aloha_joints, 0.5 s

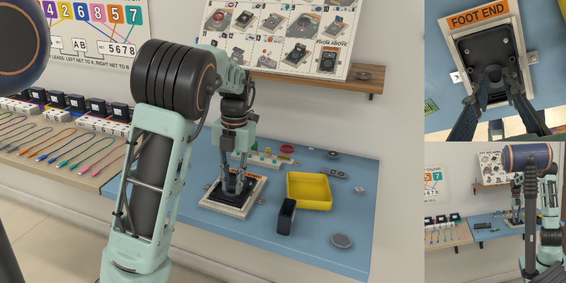R joints 11 15 31 102 -8 65 9, 462 120 42, 0 1 -100, 24 -97 -1, 25. Torso joints 142. Base. Camera -148 -317 578, 68 56 -48, 63 -77 -1
[0.194, 0.266, 0.547, 1.773, -0.145, 1.141, 0.156, 0.18, 0.142, 0.000, 0.000, 0.000]

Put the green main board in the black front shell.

[0.098, 0.237, 0.599, 1.766, -0.132, 1.183, 0.225, 0.13, 0.142, 0.000, 0.000, 0.000]
